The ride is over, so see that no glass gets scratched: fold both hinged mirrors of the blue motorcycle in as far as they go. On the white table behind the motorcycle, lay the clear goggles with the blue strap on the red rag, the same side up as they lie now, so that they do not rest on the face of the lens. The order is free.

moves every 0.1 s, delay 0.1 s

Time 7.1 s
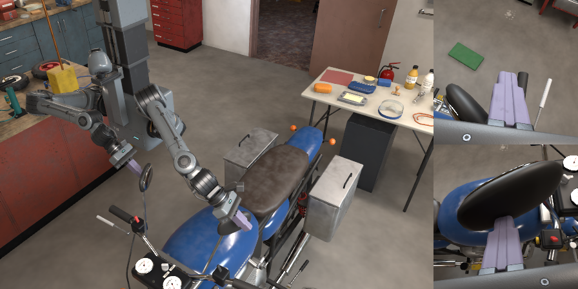C538 R425745518568564465455500411000e312700580 L522739446565571474464499407000e438667530

R523500500500495499500 L494502522501497500500
R519500499500496499500 L495503519501497500500
R512499499500497500500 L497503512
hold
L500502503
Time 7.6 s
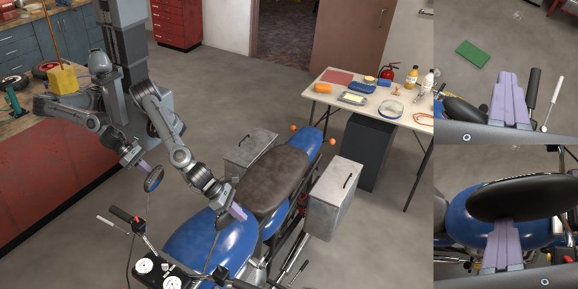C538 R434745517571565471462500407000e320700577 L519739455567571477468499405000e434664535

hold
R506500500
R508500500 L499502504
R510499499 L498502506
R512499499 L496502507e490501502
R501500501500500499500 L501501500e500501499
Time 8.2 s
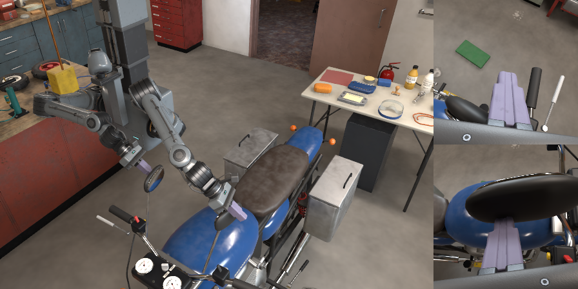C538 R434745517570565471462500408000e320700577 L519739456567571477468499405000e434663535

hold
hold
hold
hold
hold
R501500499500499500500 L498501501
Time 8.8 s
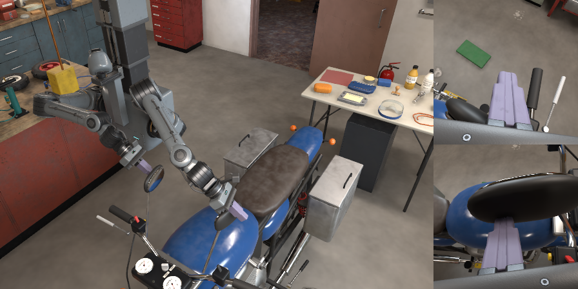C538 R434745518571565471462500408000e319700577 L519740456567571477468500405000e434664535

L497501502
L496501504
L495501505
R501500499499500499500 L494502507
L493503508
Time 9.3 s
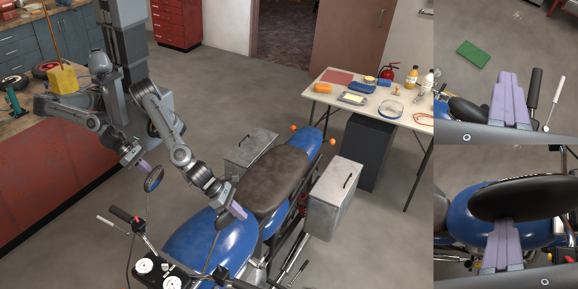C538 R434745518571565472463500407000e319700577 L519739457567571477468499405000e434663536

R499500501500500500500 L499502501
L500503499
hold
hold
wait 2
R492495504 L504498494
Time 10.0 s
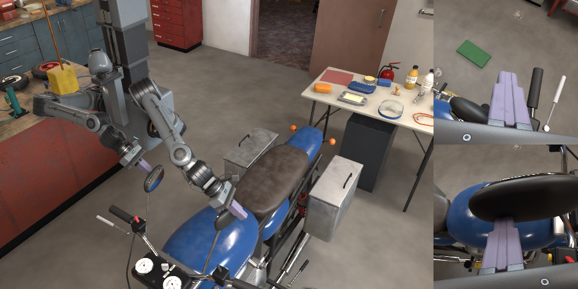C538 R434745518571564472463500407000e319700577 L519739457566571477468500405000e434663536

R486487507 L509490489
R487475505 L509475490
R493465503500500500540 L506464493500499499540
R496460502500500501540 L503459496500500499540
R497460501501500500540 L501460498500500500540
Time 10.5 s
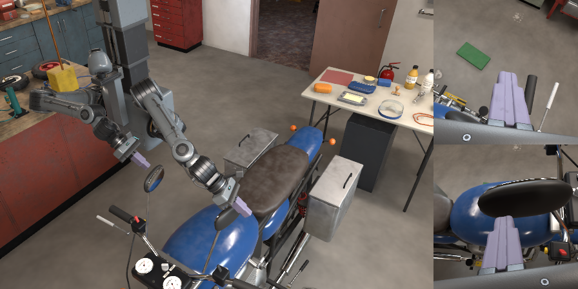C538 R429735520571564471463500407000e315695581 L522729453567571478469500405000e435664535

R498468501501500500540 L501468499499500500540
R499479501500500500540 L501479499500500500540e503497505
R499490500500500500540 L501490500500500500540
R500497500500500500540 L501497500500500500540
R500500500500500500540 L500500500500500500540
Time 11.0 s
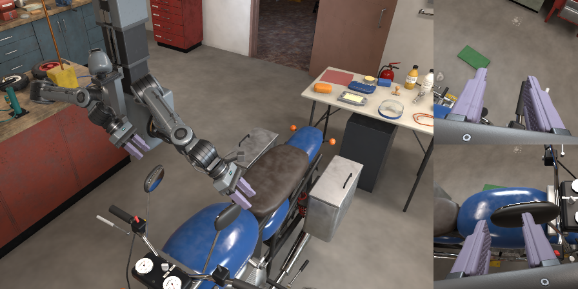C538 R428720521571565472463500407047e317689585 L523715453567571478468500405052e435662538

R500500500500500500533 L500500500500500500527
hold
hold
hold
R500498500 L500498500
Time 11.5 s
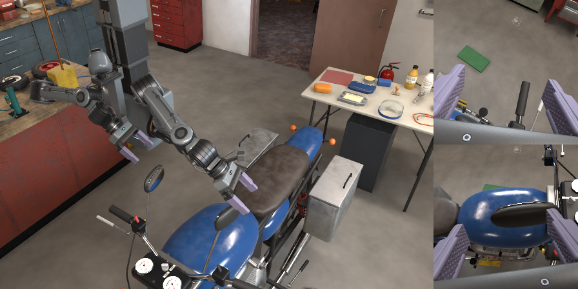C538 R428720521571565472463500407094e317688585 L523715453567571478468500405094e435662538

R500492500e500491500 L500491500e500491500
R500485500e499483500 L500484500e500483500
R500482499e499481500 L500482499e500480499
R500487500e500486500 L499488500e500486499
R500494500e500493500 L500494500e500493500
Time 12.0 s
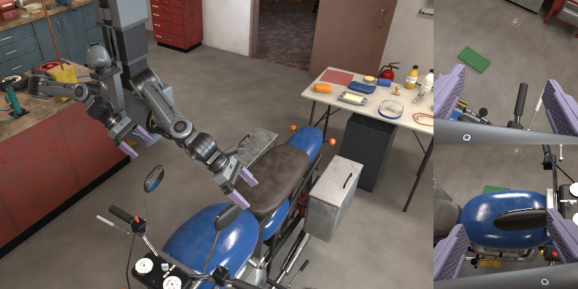C538 R428714521571565472463500407094e317682585 L523709453567571477468500405094e435656538

L500499500
hold
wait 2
B499501500
B497502501
B493503503
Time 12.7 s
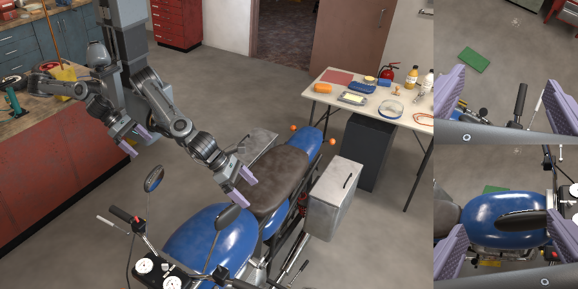C538 R428713521571565472463500407094e317681585 L523708453567571478468500405094e435654538

B489505504
B485507505
B482508506
B478510508
B475512509
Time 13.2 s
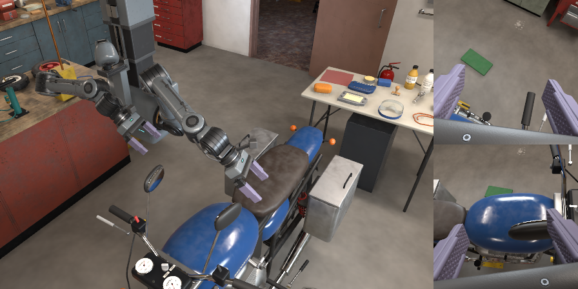C538 R437713525571565473465500406094e324681587 L533707459567571479470500405094e443654542

B471513510
B468515511
B465516512
B462517513
B459519514
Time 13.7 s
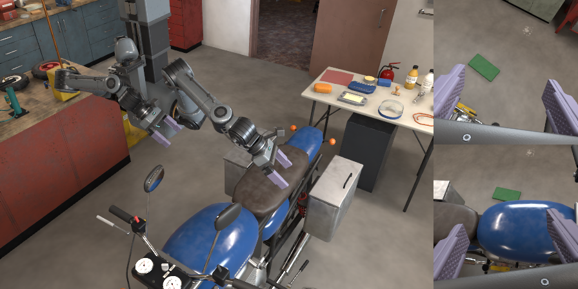C538 R458713537572565476469500405094e341681594 L557707475568571482474500403094e462654553

B456520516
B452521517
B450523517
B448524518
B445525519
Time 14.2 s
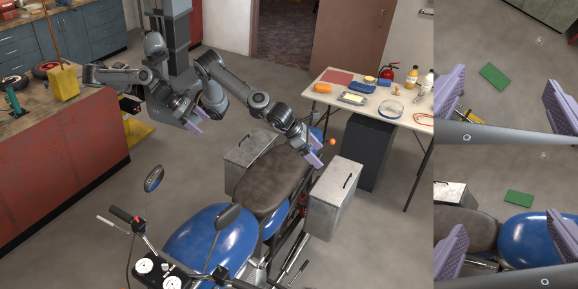C538 R487713556574565481475500403094e367681604 L590708500569571486480500402094e489654572

B443525520
B441526520
B440527521
B438528522
B436529522
